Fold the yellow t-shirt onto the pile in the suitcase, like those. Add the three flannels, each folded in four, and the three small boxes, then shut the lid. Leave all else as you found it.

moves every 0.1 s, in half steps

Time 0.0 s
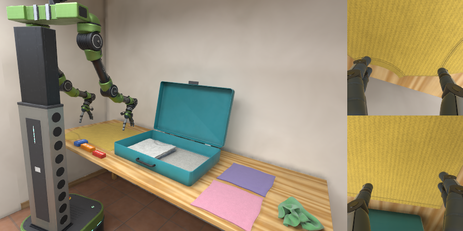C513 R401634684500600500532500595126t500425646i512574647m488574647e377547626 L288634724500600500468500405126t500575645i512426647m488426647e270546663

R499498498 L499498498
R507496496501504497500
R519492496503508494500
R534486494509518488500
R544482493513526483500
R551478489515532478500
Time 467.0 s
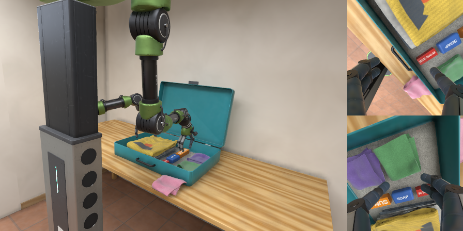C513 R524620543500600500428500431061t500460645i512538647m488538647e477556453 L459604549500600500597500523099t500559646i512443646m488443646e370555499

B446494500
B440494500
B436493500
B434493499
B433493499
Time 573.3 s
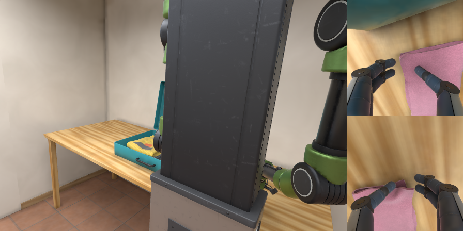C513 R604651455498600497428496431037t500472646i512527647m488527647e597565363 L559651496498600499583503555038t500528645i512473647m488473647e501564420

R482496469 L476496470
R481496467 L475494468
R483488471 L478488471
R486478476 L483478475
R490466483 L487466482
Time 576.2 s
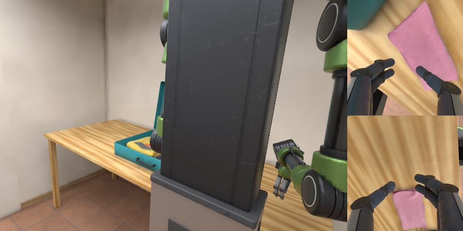C513 R629625445502600504424504435038t500472646i512527647m488527647e592563349 L571631487500600501599500510041t500530645i512471647m488471647e499564419

R571458498 L564490483500546500500
R571460498502504496500 L564490483500546500500
R571460498503506498500 L564492483500544500500
R568460497 L566496482499544498500
R565462497502506499500 L567500480500546500500
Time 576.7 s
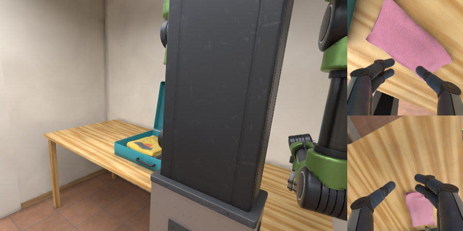C513 R643617445503600505422506437038t500472646i512527647m488527647e591564353 L584630484500600501598500480041t500530645i512471647m488471647e505565427

R561464497501506497500 L572510472501546502500
R557466499501506497500 L577520465501546506500
R552468498503506498500 L580530458502544508500
R547472498 L582538454505542509500
R540476497503504498500 L576544456505538509500
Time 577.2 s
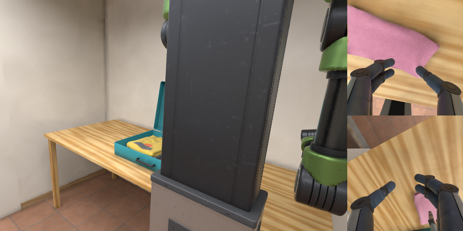C513 R655611445504600507420507440038t500472646i512527647m488527647e592564358 L599634477496600503587505451042t500530645i512471647m488471647e516564435

R531480498 L568548458505534509500
R522484499 L553548464503524505500
R513490499 L540546470
R506494499 L526542478
L518536483
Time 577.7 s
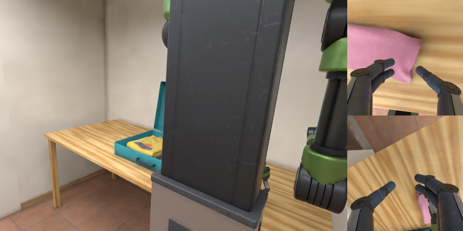C513 R659608445505600507419508441038t500472646i512527647m488527647e593565360 L610644471493600506578509438042t500530645i512471647m488471647e527561439

L508526490
hold
L501504497
hold
hold
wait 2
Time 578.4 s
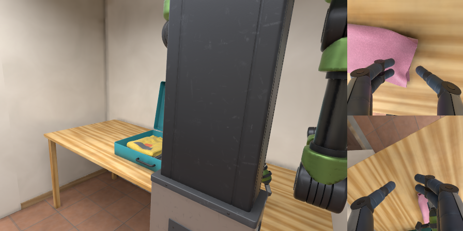C513 R659608445505600507419508441038t500472646i512527647m488527647e593565360 L611647470493600506578509438042t500530645i512471647m488471647e529561439

hold
R497498499
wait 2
R497498499 L494512497500508500500
L488524495500514500500
L488532495500514500500
L491530496
L496526498
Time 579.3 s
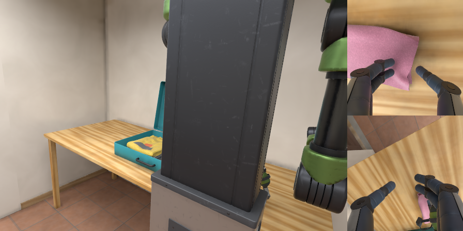C513 R659608445505600507419508441038t500472646i512527647m488527647e593565360 L610651469494600506574509433042t500530645i512471647m488471647e530561440

L499522498
L500516500
L499514498
L497514499
L497514499
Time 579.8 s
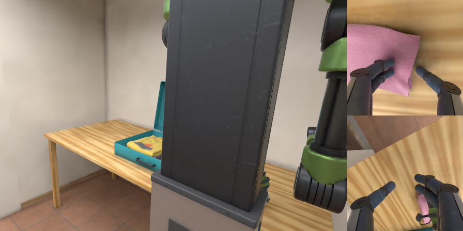C513 R659608445505600507419508441038t500472646i512527647m488527647e593564360 L610655469494600506574509433042t500530645i512471647m488471647e532560441

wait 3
Li500501500
hold
Lt500502501
Lt500499501i500503500m500503500
L494512501t500496500i500504500
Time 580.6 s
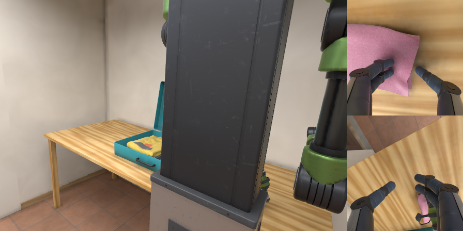C513 R659608445505600507419508441038t500472646i512527647m488527647e593565360 L610655469494600506574508433041t500529645i512471647m488471646e532560441

L491512505t500489497i500509498m500509498
L488512507t500480493i500517496m500516496
L486510508t500478492i500518495m500518495
L487508505t500476489i500523493m500523493
L486506504t500485494
